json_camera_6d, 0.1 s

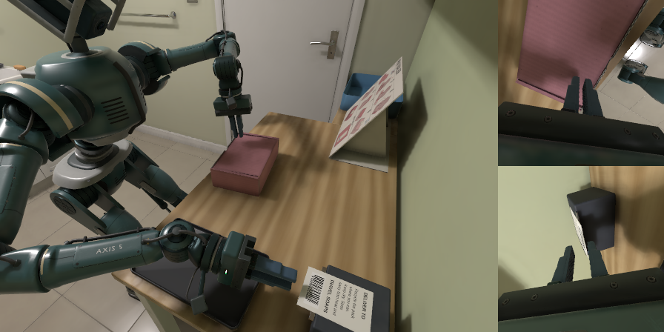R 68 200 430, 95 29 -9, -17 74 65, 23. L -35 -108 803, 14 82 55, -98 3 21, 8. Base. Camera 509, -2 -79 -61
{"right": {"position": [0.068, 0.200, 0.430], "rotation": [-0.256, 0.603, -0.755, -0.167, 0.742, 0.649], "gripper": 0.023}, "left": {"position": [-0.035, -0.108, 0.803], "rotation": [-0.151, 0.570, -0.808, -0.978, 0.033, 0.206], "gripper": 0.008}, "base": [0.000, 0.000, 0.000]}

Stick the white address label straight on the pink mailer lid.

{"right": {"position": [0.089, 0.209, 0.428], "rotation": [-0.281, 0.608, -0.743, -0.138, 0.740, 0.658], "gripper": 0.000}, "left": {"position": [-0.022, -0.116, 0.793], "rotation": [0.188, 0.543, -0.818, -0.972, 0.221, -0.077], "gripper": 0.000}, "base": [0.000, 0.000, 0.000]}
